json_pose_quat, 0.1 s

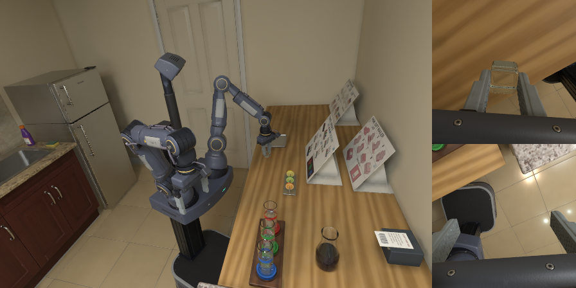R 402 -365 433, 0 0 -100, 0 -100 0, 110. L 284 389 166, 0 1 -100, -31 -95 -1, 31. Base. Camera 908 -803 991, -57 67 -48, 80 59 -13
{"right": {"position": [0.402, -0.365, 0.433], "rotation": [0.000, -1.000, 0.000, -0.002], "gripper": 0.110}, "left": {"position": [0.284, 0.389, 0.166], "rotation": [0.003, -0.987, 0.158, 0.001], "gripper": 0.031}, "base": [0.000, 0.000, 0.000]}

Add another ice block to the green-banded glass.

{"left": {"position": [0.311, 0.337, 0.174], "rotation": [0.001, -0.979, 0.202, 0.000], "gripper": 0.026}}
